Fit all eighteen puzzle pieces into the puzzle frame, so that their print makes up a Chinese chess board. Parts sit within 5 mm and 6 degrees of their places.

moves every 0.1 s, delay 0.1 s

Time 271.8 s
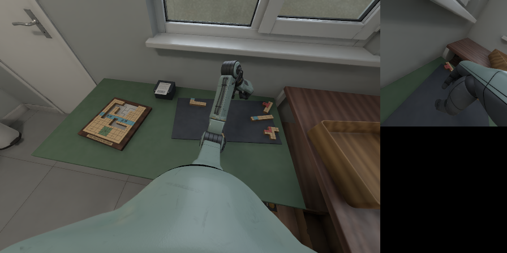C555 R579633401498598520600501506019t520530648i520583650m508552589r487548580e528628317

R557503498504522499500
R557506498505521498500
R554511498504520498500
R549515498504519498500
R542517499504516497500
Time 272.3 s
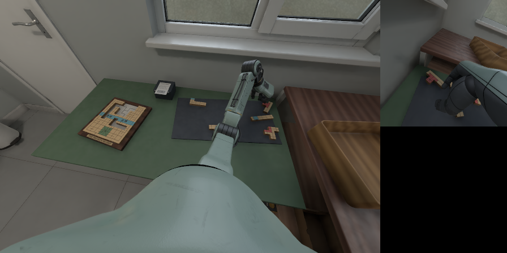C555 R611636400509596526594501466019t520530648i520583650m508552589r487548580e542617321

R535517499503513497500
R529516500502512498500
R524517500502510499500
R518519500501507499500
R511518500501504499500
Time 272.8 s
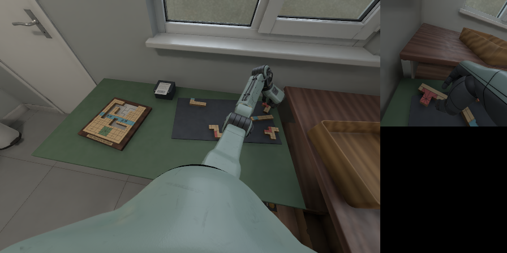C555 R631646399518594527582501443019t520530648i520583650m508552589r487548580e550604324

R504512501
R501506501
R500502501500500499500
hold
hold
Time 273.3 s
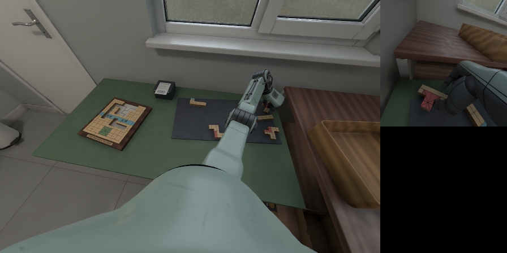C555 R635651399521594527580500440019t520530648i520583650m508552589r487548580e552600325

hold
R499503499
R499506499
R499509499
R500511500
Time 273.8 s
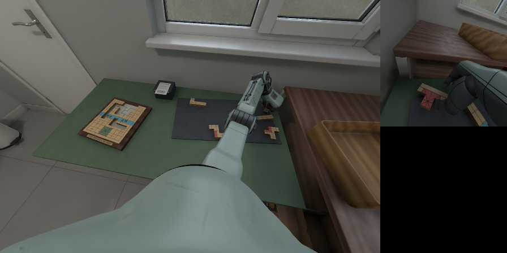C555 R634653399521594527580500440019t520530648i520583650m508552589r487548580e552601325

R500509500
R500505500500501500500
R500503500
hold
hold
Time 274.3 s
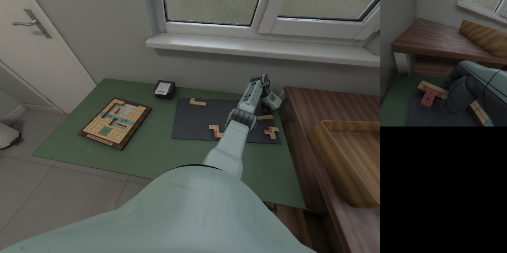C555 R634657399521594527579500439019t520530648i520583650m508552589r487548580e552600325

hold
Rt499502500i500497500
Rt499504500i500496500
Rt500504500
Rt500504500i500496500
Rt500503500i500496500
Rt500503500i501495500
Ri501496499
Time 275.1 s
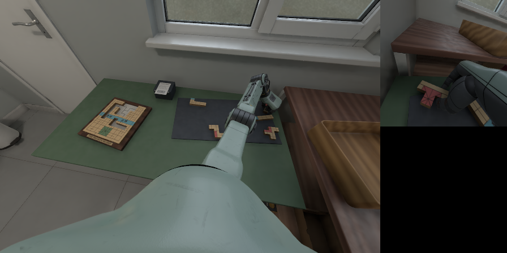C555 R634657399521594527579500439013t519534649i520579650m508552589r487548580e552600325

Rt501512497i502489497m500500497r500501497
Rt502520494i503481494m500500496r500500496
Rt502521493i503481493
Rt502522493i503479493m500500496r500500497
Rm500500496r500500497
